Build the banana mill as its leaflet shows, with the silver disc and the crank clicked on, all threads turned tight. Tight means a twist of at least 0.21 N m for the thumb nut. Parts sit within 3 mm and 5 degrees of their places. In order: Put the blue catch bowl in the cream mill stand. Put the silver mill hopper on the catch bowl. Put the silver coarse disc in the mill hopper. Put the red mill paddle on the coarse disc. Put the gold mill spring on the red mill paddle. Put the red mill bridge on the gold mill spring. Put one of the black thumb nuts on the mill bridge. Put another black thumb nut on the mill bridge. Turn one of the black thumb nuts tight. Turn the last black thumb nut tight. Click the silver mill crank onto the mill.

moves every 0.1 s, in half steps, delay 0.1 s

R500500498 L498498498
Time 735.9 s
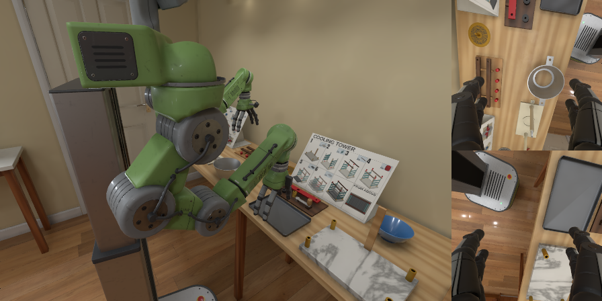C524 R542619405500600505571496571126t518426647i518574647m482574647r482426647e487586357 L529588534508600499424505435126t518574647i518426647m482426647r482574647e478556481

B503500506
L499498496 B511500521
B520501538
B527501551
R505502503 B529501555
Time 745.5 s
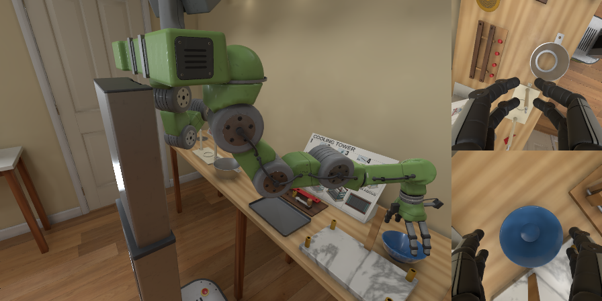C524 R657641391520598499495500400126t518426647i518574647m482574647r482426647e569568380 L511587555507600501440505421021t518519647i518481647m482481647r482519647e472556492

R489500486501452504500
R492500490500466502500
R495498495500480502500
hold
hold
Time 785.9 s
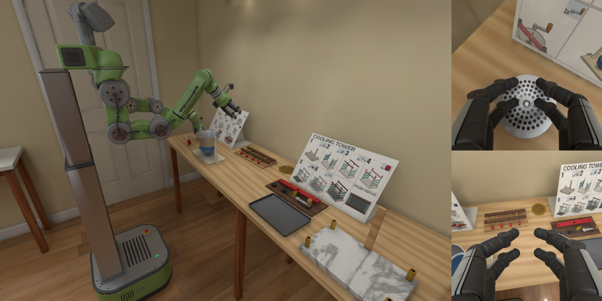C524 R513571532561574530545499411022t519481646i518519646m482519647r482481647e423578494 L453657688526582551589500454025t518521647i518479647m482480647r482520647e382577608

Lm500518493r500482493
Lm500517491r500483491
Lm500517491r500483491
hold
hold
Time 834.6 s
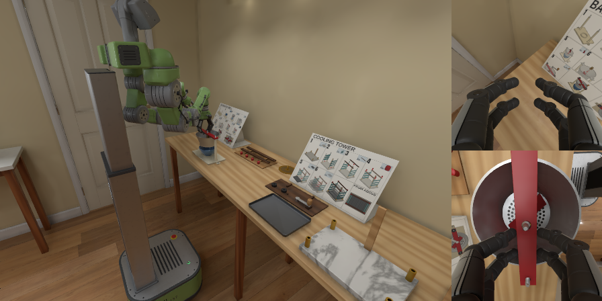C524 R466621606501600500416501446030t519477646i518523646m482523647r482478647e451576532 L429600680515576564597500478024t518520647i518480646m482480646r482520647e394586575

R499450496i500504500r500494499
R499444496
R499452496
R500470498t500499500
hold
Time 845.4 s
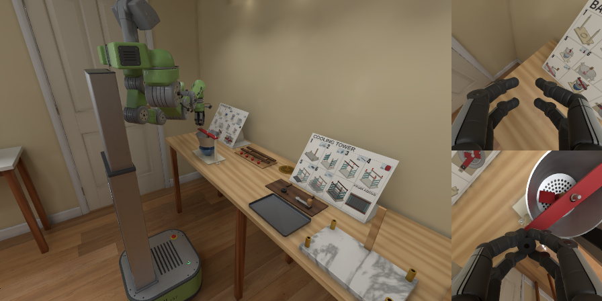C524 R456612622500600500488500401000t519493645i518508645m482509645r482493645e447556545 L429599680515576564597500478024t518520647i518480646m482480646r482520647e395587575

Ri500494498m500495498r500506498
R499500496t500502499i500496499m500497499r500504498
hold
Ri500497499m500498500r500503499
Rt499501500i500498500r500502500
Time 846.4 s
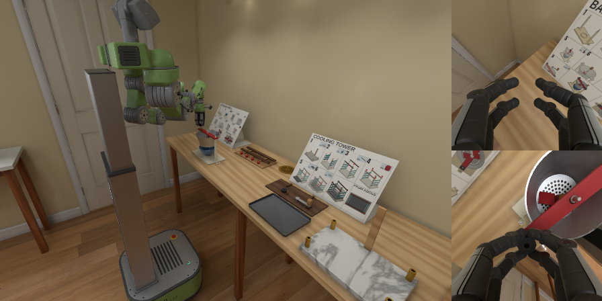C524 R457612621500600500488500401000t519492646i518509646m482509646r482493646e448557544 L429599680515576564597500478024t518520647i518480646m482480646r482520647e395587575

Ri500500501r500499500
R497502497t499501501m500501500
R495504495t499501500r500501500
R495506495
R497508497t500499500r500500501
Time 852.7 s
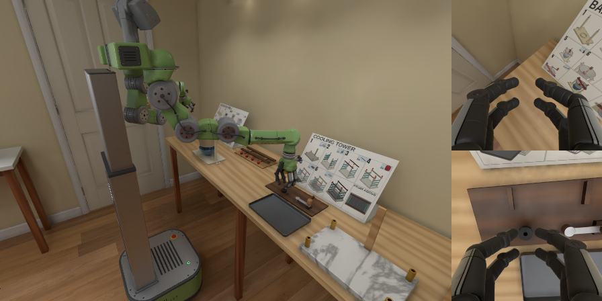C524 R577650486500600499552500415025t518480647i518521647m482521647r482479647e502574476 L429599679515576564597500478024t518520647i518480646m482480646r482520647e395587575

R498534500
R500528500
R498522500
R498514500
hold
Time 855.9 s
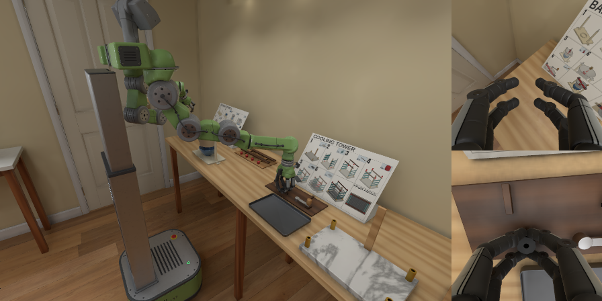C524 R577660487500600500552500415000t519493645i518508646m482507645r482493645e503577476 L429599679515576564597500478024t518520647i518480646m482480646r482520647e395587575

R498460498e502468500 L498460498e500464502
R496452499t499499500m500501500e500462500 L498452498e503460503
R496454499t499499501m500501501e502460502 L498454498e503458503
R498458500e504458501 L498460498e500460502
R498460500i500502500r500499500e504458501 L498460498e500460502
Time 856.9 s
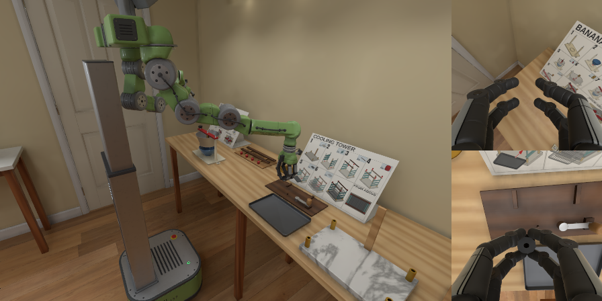C524 R577641487500600500552500415001t519492646i518509646m482508646r482492646e502560476 L429581679515576564597500478024t518520647i518480646m482480646r482520647e394568575

hold
hold
hold
B497503500
B491510500
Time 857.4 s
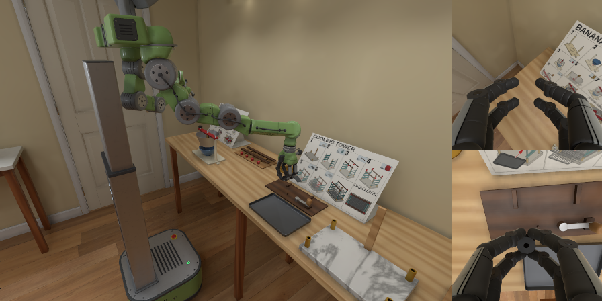C524 R577641487500600500552500415001t519492646i518509646m482508646r482492646e502559476 L429581680515576564597500478024t518520647i518480646m482480646r482520647e394568575

L494498499 B482520500
B473530500
B465538500
B461543500
B459546500
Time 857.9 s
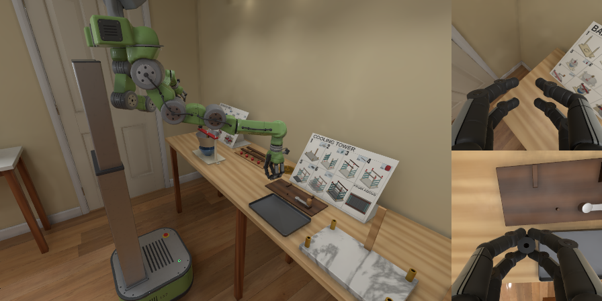C524 R558641492500600500552500415001t519492646i518509646m482508646r482492646e486560480 L410581684515575564598500478024t518520647i518480646m482480646r482520647e378568579

B459546500
B462542500
B467536500
B473529500
B481521500
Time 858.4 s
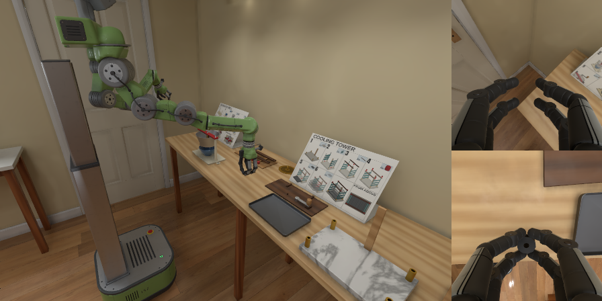C524 R528641500500600500552500415001t519492646i518509646m482508646r482492646e456559489 L380581693515576564597499478024t518520647i518480646m482480646r482520647e348568587

B490511500
hold
hold
hold
hold
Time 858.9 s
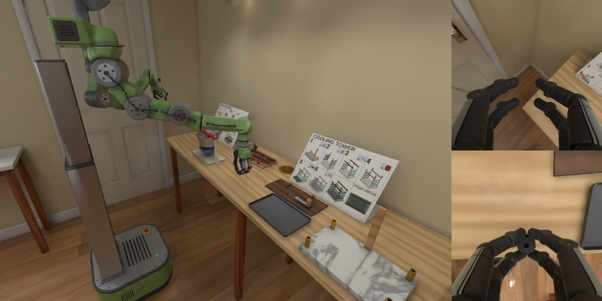C524 R523641501500600500552500415001t519492646i518509646m482508646r482492646e449559491 L376581694515576564597500478024t518520647i518480646m482480646r482520647e341568589

hold
hold
hold
hold
hold
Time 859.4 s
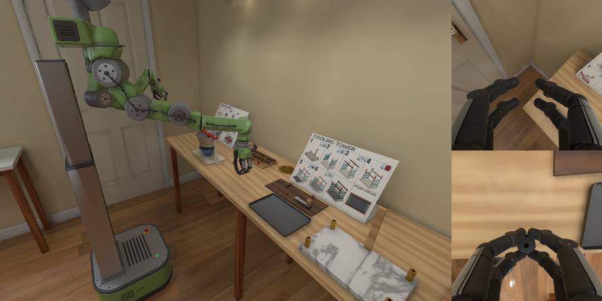C524 R523641501500600500552500415001t519492646i518509646m482508646r482492646e448560490 L374581694515576564597500478024t518520647i518480646m482480646r482520647e340568589

R498500502 L503500497500498498500t500499500r500499500
R490490519500496500500 L510502488496486491500t500498499i500503499m500502499r500497499
R476478540500490500500 L520504477490470482500t500493498i500509497m500509497r500490497
R464466563500484500500 L532508467486454472500t500498500i500502500m500502500r500497500
R458460581500480500500 L543512460482444465500t500495498i500507498m500507498r500493497
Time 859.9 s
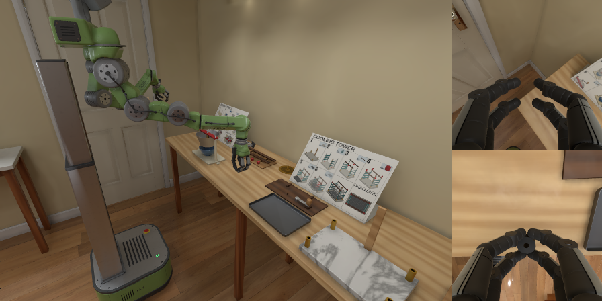C524 R520638507500600500556500417001t519492646i518509646m482508646r482492646e446560492 L379582690512577562599489493016t518516645i518485645m482485645r482515645e341568589

R454458590500478500500 L548512457480440461500t500503501i500496502m500496502r500504501
R454460590500478500500 L550512457480436461500r500504501
R454460592500478502500 L552514454480434461500
R454458590500478502500 L551512452480434461500
R454458590500476502500 L551510452482434461500
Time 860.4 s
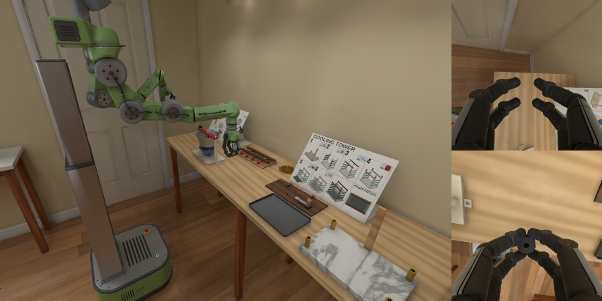C524 R508627531500600500572500431001t519492646i518509646m482508646r482492646e437559501 L392586678507584553576461552020t518518646i518482647m482482646r482518646e347568589

R454458590500476502500 L549512453482434463500
R453458588500478502500 L550512455482434465500
R454456590502478500500 L550514455483432467500
R454458590502478500500 L550514455483430469500
R456458589500478502500 L549512453484428471500
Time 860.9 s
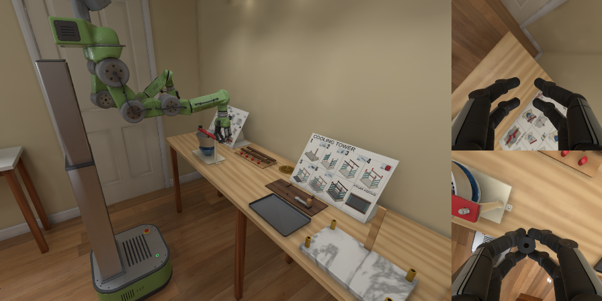C524 R496616556501600500585499448001t519492646i518509646m482508646r482492646e431555512 L406590666505590543515457589021t518519646i518482647m482482646r482518646e354569589

R456458589500478502500 L551512452482428471500
R458464581502480500500e495484546 L552512454482428473500e522496506
R469490556502486500500e497496523 L550512455484428475500e536494505
R481518528500492502500 L549510453485428479500
R492524510 L551510450485426479500
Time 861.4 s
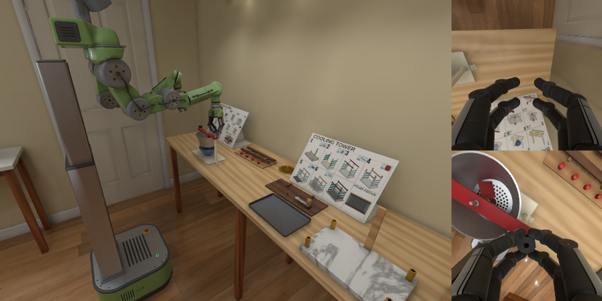C524 R486610576500600500593500463001t519492646i518509646m482508646r482492646e429550523 L420594654502595532446475580021t518519646i518482647m482482646r482518646e363568590

R498514500502500500500 L551512452486426481500
R499508496 L551514452486426483500
L549512453486424484500
L549512453487424486500e537486502
L550512455487424486500e537484500
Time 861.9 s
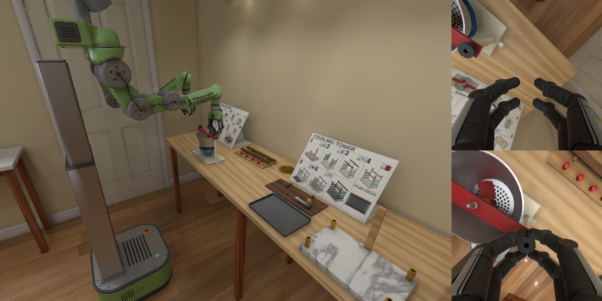C524 R485613577500600500593500464001t519492646i518509646m482508646r482492646e429551523 L435598641499598520404494526021t518519646i518482647m482482646r482518646e373567591

Re505498503 L550510455487424488500e537486500
L549512453488424490500e537484500
L549510453488422492500
L547514453488422492500
L548516455488424492500
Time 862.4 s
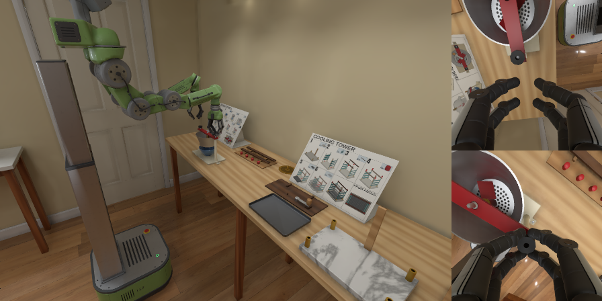C524 R485613577500600501593500464001t519492646i518509646m482508646r482492646e429551523 L449601628497600507410501455021t518519646i518482647m482482646r482518646e383563591

L543522460488432492500
Re505506503 L525536474492456493500e515508501
L508546488497482497500
L497538497
L496520499
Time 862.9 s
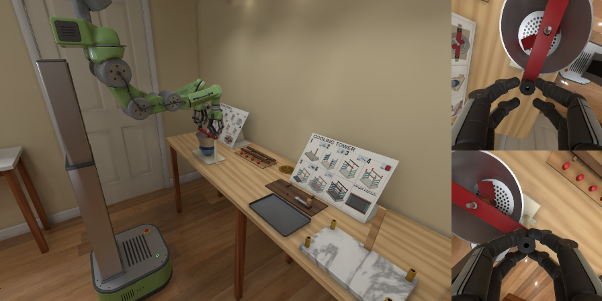C524 R485613577500600501593500464001t519492646i518509646m482508646r482492646e429552523 L457611621499600500436499423021t518519646i518482647m482482646r482518646e389566590

L496506499
hold
hold
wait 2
L496498501
L494498501
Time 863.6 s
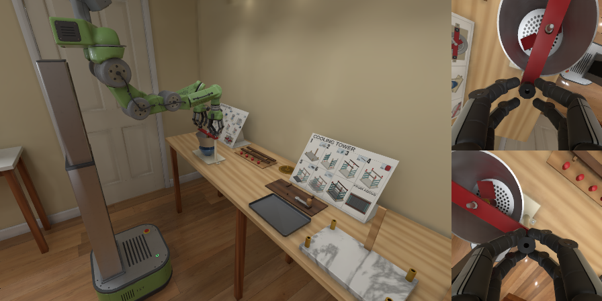C524 R485613577500600501593500464001t519492646i518509646m482508646r482492646e429552523 L457613621500600500436500423021t518519646i518482647m482482646r482518646e388567590

hold
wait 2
R498500498 L498500498
R495504497 L497504497
R493508497 L497506497
R495508497 L497508497
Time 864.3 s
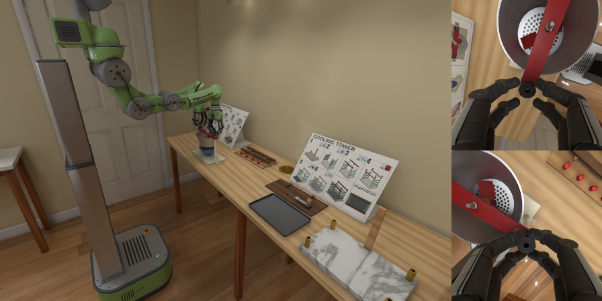C524 R485614577500600501593500464001t519492646i518509646m482508646r482492646e429552523 L457613621500600500436500423021t518519646i518482647m482482646r482518646e388568590

R497510497 L496508499
R498510498 L496508499
R498508498 L498508498
hold
L498498498
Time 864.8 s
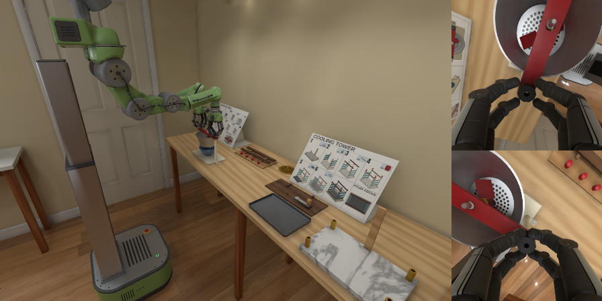C524 R485616577500600501593500464002t519492646i518510646m482508646r482492646e428554523 L456616621500600500436500423021t518519646i518482647m482482646r482518646e387569590

hold
hold
Lt500496500i500505500m500505500r500496500
R497502497500502500500 L498498498500502500500
R497502497500506500500 L498498498500504500500t500496500i500505500m500505500r500496500
R497502497500508500500 L498498498500508500500t500496500i500505500m500505500r500496500
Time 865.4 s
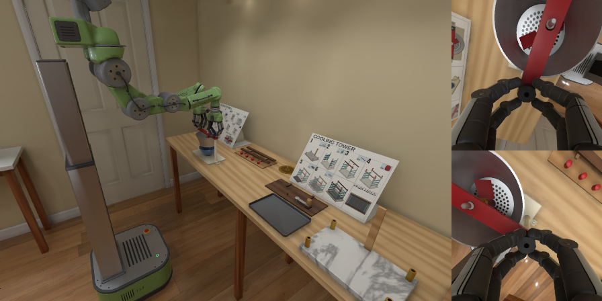C524 R485616577500600501593500463002t519492646i518510646m482509646r482492646e428554523 L456616621500600500435500424014t518515646i518485647m482485647r482515646e387569590

R497502497500516500500 L498498498500516500500t500496500i500504500m500504500r500496500
R497502497500526500500 L498498498500526500500t500499500i500502500m500501500r500499500
R497502497500546500500 L498500498500546500500t500495497i500510495m500509496r500491496
R497502497500568500500 L498500498500568500500t500491496i500517492m500515493r500485493
R497502497500588502500 L498498498500588500500i500515494m500513495r500487495
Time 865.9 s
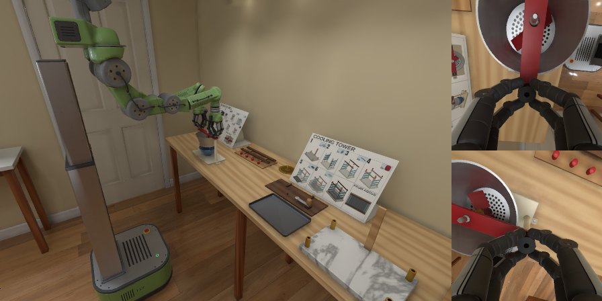C524 R485616577500600501579501438002t519491646i518509646m482509646r482492646e428555523 L456616621500600500416500445004t518510645i518490646m482492645r482509645e387568590

R497502497500602502500 L498496498500602500500t500492497i500515494m500513494r500487495
R497500497498610500500 L495496497500610500500t500491496i500516492m500515493r500485493
R497500497498610500500 L495498497500612498500t500490495i500517491m500516492r500485492
R498500498500610500500 L498498498500612500500t499491496m500515492r500486493
R497500497500610498500 L496496499500614500500i500516493m500514493
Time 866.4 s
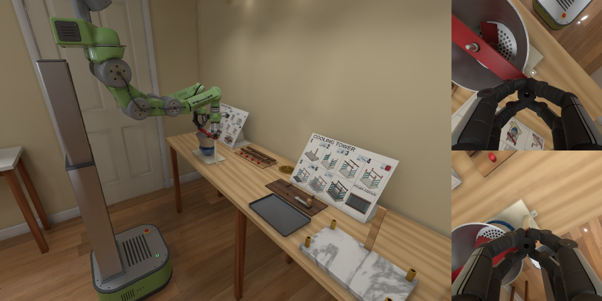C524 R485616577500600501495501400002t519491647i518509646m482509646r482492646e428559523 L457616621500600500408500539000t519505644i518493645m482495644r482505644e386567590

R497500497500610498500 L496496499500612500500t499494498i500514494m500512494r500489495
R498500498500610500500 L498496498500612500500t499495498i500512495m500510495r500490496
R498500498500610500500 L496496499502612500500t499496499i500510496m500508497r500492497
R497500497500610500500 L496498499500612500500t499498499i500507497m500505498r500494498
R499500496500610500500 L496498499500612500500t500499500i500505498m500504499r500496499
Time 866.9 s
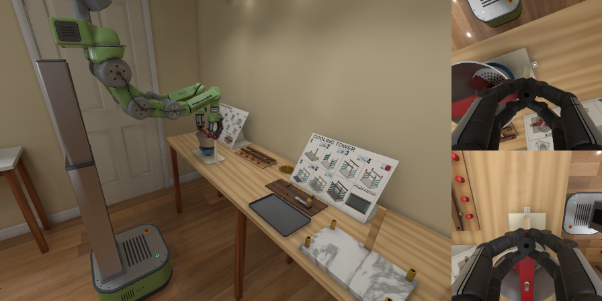C524 R485616577501600500412501453002t519491647i518509646m482509646r482492646e428563524 L456616621500600500488500599000t519506645i518493645m482495645r482506645e386564589

R499500496500608500500 L496498499500612500500t499500500i500503498m500502499r500497499
R499500496500608500500 L496498499500612500500i500502499m500501499r500498499
R497500497500610500500 L496498499500612500500t499501501i500501500m500500499r500499500
R497500497500610500500 L496500499500612500500i500501500m500499500r500499500
R497500497500610502500 L498500498500612500500t500501501i500501500r500500501
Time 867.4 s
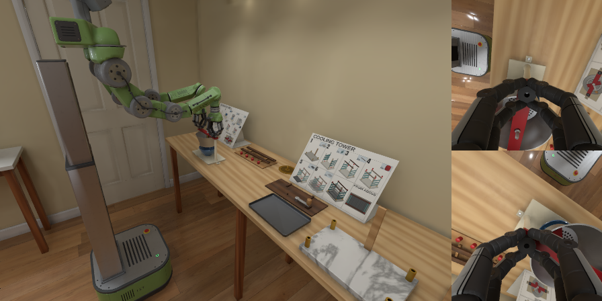C524 R485617577501600500414501550002t519491647i518510646m482509646r482492646e429566524 L456616621500600500580500560000t519507645i518492646m482493645r482507645e386560589

R497500497500608502500 L498500498500612500500m500499501
R497500497500608500500 L496500499500612498500i500501500r500501500
R497500497500610500500 L496500499500612498500i500500499
R497500497500610500500 L498500498500612500500m500499500
R497500497500608500500 L498500498500612500500i500499500
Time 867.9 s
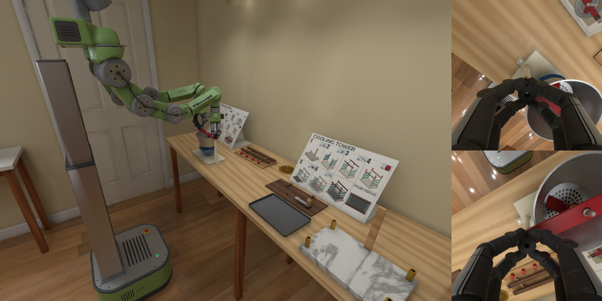C524 R485617577500600500498500600002t519491647i518510646m482510646r482493646e430569525 L456616621500600500592500460000t519507646i518492646m482493646r482509646e385556589

R497500497500608500500 L498500498500612500500t499502500
R497500497500610502500 L498500498500612500500
R497500497500610502500e506498501 L498500498500612500500m500498501e504496501
R497500497500608500500 L498498498500612500500i500501500m500499501
R497498497500600500500 L498498498500604500500t500499500i500503499m500501499r500497499
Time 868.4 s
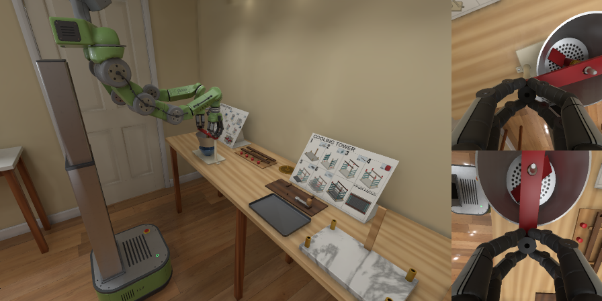C524 R485617577499600500584501554002t519491646i518510646m482510646r482493646e430570525 L456616621500600500511500401001t519508645i518491646m482493646r482508646e386553589

R497498497500564500500 L498500498500566500500i500504499m500503499r500496499
R497500497500524500500 Lm500502499
Li500503499m500501500r500498499
Lt499500500i500501499
Rt500499500 Lm500499500r500499500
Rt500497500i500502500m500501500r500497501 Lt499503500i500499500m500497500r500501500
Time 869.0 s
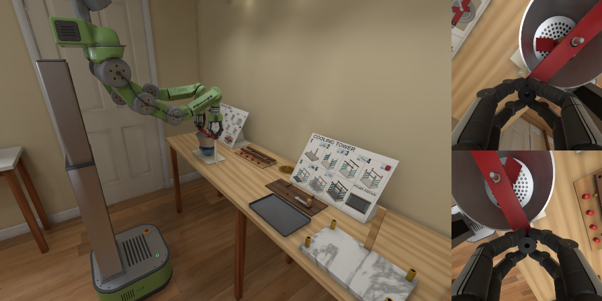C524 R485617577499600501598501518002t519491647i518510646m482510646r482493646e430571525 L456616621500600500472500404000t519507645i518492646m482493645r482508645e386551589

R497498497500496500500t500494500i500505501m500505500r500493501 L497498497500498500500t499507501i500495501m500493501r500506501
R497498497500490500500t500493500i500507501m500507500r500491501 L497498497500492498500t499509501i500492501m500491501r500508501
R500498498500480498500t500494500m500507501r500492501 L498498498500480498500t500508501i500492501m500491501r500509501
R500498498500452498500i500506500 L498498500500452500500i500493501m500493501
R498498498500422500500i500503500m500502500r500498500 L498498498500422500500i500497500m500497500r500502500
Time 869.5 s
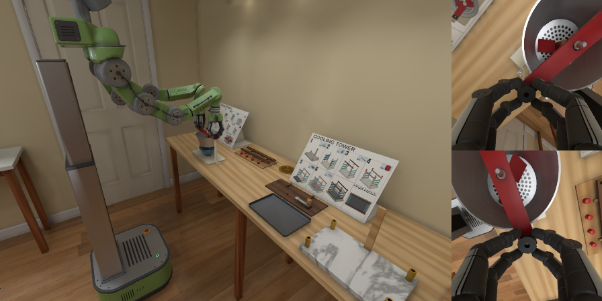C524 R485617577499600500595500530016t519484646i518516647m482516647r482484647e430571525 L456616621500600500484500401016t518517646i518485647m482484646r482516646e385552589

R498498498500400500500i500501500 L498498498500400500500i500499500
R498496498500390500500 L498498498500388500500m500501500
R498498498500386500500i500499500 L498498498500382500500
R498498498500386500500 L498500498500382500500
R498498498500386500500 L498498498500382500500
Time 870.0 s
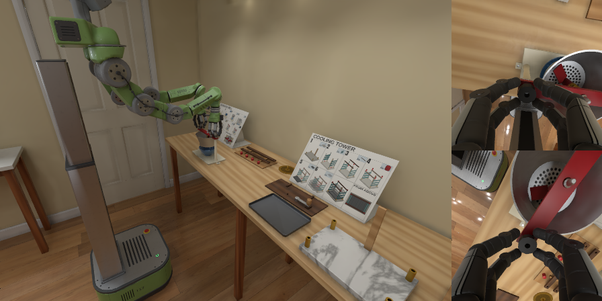C524 R485617577499600500529500596018t519483646i518517647m482517646r482483647e430569525 L456616621500600499573499432019t519517646i518483647m482483646r482517646e385556589

R498498498500386500500 L498498498500380502500
R498498498500386500500 L498498498500382502500
R498498498500386500500 L498498498502382500500
R498498498500386500500 L498498498502382500500
R497498497500386500500 L498498498500382500500
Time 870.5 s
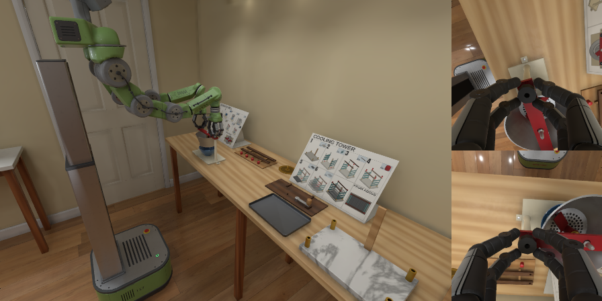C524 R485617577500600499430500572018t519483646i518517646m482517646r482483647e430567524 L456616621500600500593500536019t519517646i518483647m482483647r482517646e386561589

R498498498500386498500 L498498498500382500500
R498500498500386498500 L498500498500380500500
R498498498500386500500 L498498498500380500500
R498498498500386500500 L498496498500382500500
R497498497500386500500 L498498498500382500500
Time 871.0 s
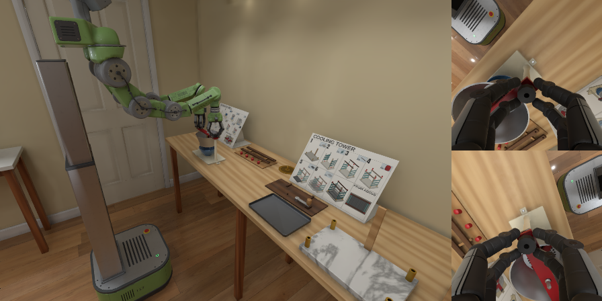C524 R485617577501600500404501473018t519483646i518517646m482517646r482483647e429564524 L456616621500600500509500600019t519517646i518483647m482483647r482517646e386565590

R497498497500386500500 L498498498500382500500
R500498498500386500500 L498498498500382500500
R498498498500386500500 L498498498500382500500
R498498498500386500500 L498498498500382500500
R498498498500386500500 L498498498500382500500
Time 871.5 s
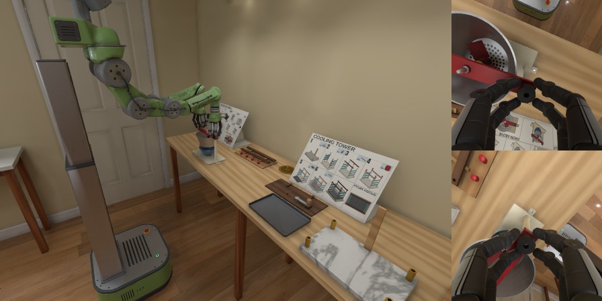C524 R485617577500600500478500403018t519483646i518517646m482517646r482483647e428561523 L456616621500600500415500552019t519517646i518483647m482483647r482517646e387568590

R498498498500388500500 L498500498500382500500
R498498498502388500500 L498498498500382500500
R498498498502386500500 L498498498500380500500
R497498497500386500500 L498498498502380500500
R497498497500386500500e505472505 L498498498502382500500
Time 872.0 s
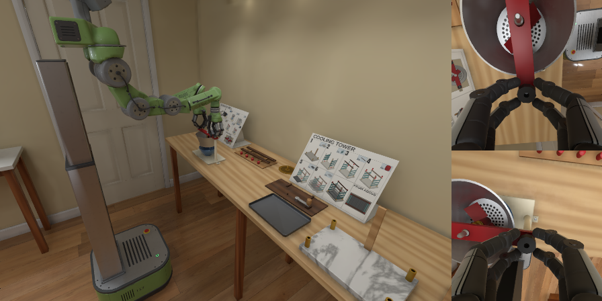C524 R485617577500600501574501433018t519483646i518517646m482517646r482483647e428557523 L456616621500600500415500447019t519517646i518483647m482483647r482517646e387570590

R498498498500394500500 L498498498500390500500
R498498498500434500500 L498496498500432500500
R498498498500476500500 L496498499500476500500
R498500498500496500500
hold
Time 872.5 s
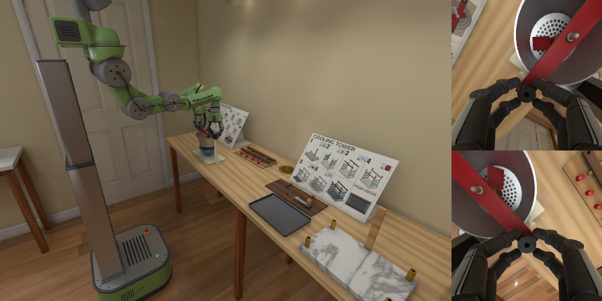C524 R485617577499600500599501489018t519483646i518517646m482517646r482483647e429553523 L456616621500600500464500407019t519517646i518483647m482483647r482517646e388571590

R498498498t500503500i500497500m500498500r500503500 L498498498t500498500i500503500m500503500r500497500
Rt500505500i500495500m500496500r500505500 Lt500495500i500505500m500505500r500495500
R498498498500504500500m500496500r500505500 L498498498500502500500i500505500
R498498498500506500500t500505500i500495500m500496500r500505500 L498498498500504500500t500495500i500505500m500505500r500495500
R498498498500508500500m500496500 L498498498500508500500t500498500i500504499m500504499r500496499
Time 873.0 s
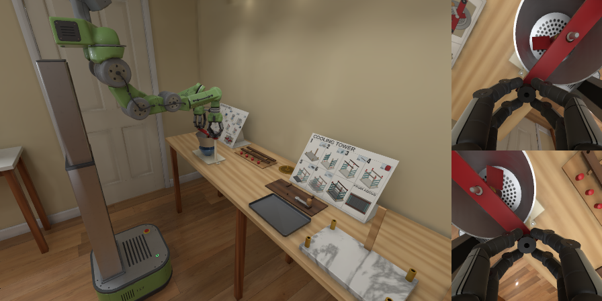C524 R485617577499600500599501487010t519487646i518513647m482514646r482487647e429553523 L456616621500600500463500407010t519513646i518487647m482487647r482513647e388571590

R498498498500516500500t500506497i500490496m500491496r500510496 L498498498500516500500t500489495i500517492m500517492r500483492
R497498497500526500500t500509495i500486493m500487494r500514493 L498498498500526500500t500481490i500527485m500527485r500474485
R497498497500546498500t500507496i500489495m500491496r500509495 L498498498500546498500
R500496498500568498500t500509497i500488495m500492497r500509496 L497496497500568498500t499488494i500521489m500519490r500480490
R497496497500590500500t499509497i500487495m500490496r500512495 L495494497500590500500t499492496i500517491m500517491r500482491
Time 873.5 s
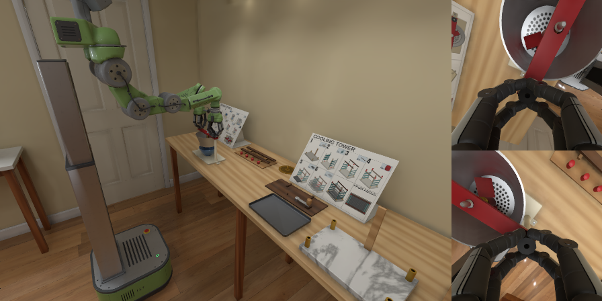C524 R485617577500600500591501459000t519492644i518507645m482507644r482493644e428554523 L457617621500600500438500421000t519504643i518495644m482495644r482507644e387571590

R497494497502608500500i500487494m500489495r500513494 L495494497500608500500t499494498i500515493m500513494r500485493
R497496497500616498500 L495496497500616500500t499495498i500513494m500511495r500487494
R497496497500618498500i500489495m500490496r500512495 L495496497500618500500t499496499i500511495m500509496r500489496
R498496498500620500500t500507497i500490495m500491496r500510495 L496496499500620500500t499498499i500509496m500507497r500491497
R498496498500620500500t500506497i500492496m500493497r500509496 L496496499500618500500t499500500i500506498m500504499r500494498
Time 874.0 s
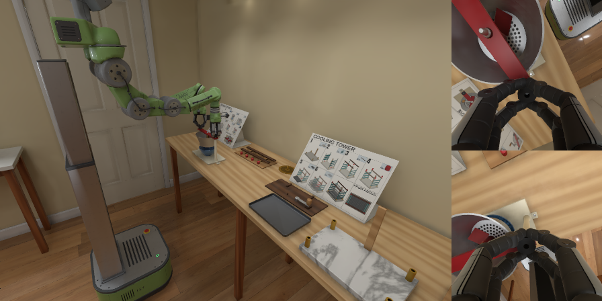C524 R485617577500600501513501401000t519493645i518506645m482507644r482494645e428559523 L457617621500600500401500512000t520504644i518494645m482496644r482506645e387570590

R497496497500620500500t500504498i500493497m500495498r500507497 L496498499500618500500t499501501i500504499m500502500r500496499
R497496497500618498500t499503499i500495498m500496499r500505498 L496498499500618500500t499501501i500502499m500501500r500498499
R500496498500618498500i500496498m500497499 L496498499500618500500t499502501i500501499m500499500r500499500
R500496498500618500500t499502499m500498499r500504498 L496498499500618500500r500499500
R499496496500620500500i500497499m500498500r500503499 L496498499500618500500t499503501i500501500m500499500r500501500
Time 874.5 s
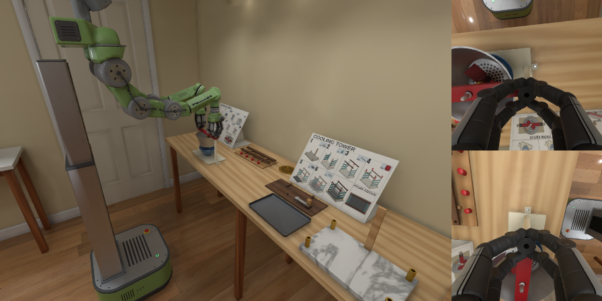C524 R485617577501600500417501445000t519493645i518507645m482507645r482494645e428563524 L457617621500600500466500594000t519505645i518492646m482494645r482507646e387568590

R499496496500620500500t500501500i500498499m500499500r500502499 L496500499500618500500
R497496497500618500500m500499500r500501499 L496498499500618500500i500501500m500499501
R497496497500618500500i500498499m500499500r500501500 L496498499500618500500i500501500
R497496497500620500500t499500500i500499500m500500501r500501500 L496500499500620500500t499502501i500500499m500498501
R497496497500620500500r500499500 L496498499502620500500i500499500
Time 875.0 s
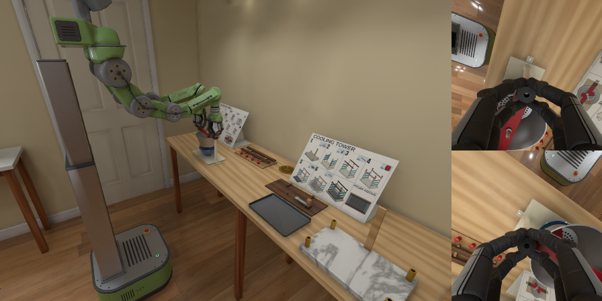C524 R485617577500600500414500551000t519492646i518508646m482508645r482493645e429566524 L456617621500600500569500572000t519507645i518492646m482493646r482508646e386565590

R497496497498618500500t499499500i500500499r500499500e505504505 L496498499502618500500e500470500
R497496497500618500500i500500499m500501500 L498500498500618500500r500501501
R497498497500618500500 L498500498500618500500
R497498497500620500500r500499500 L498498498500618500500
R498498498500620500500 L498500498500618500500
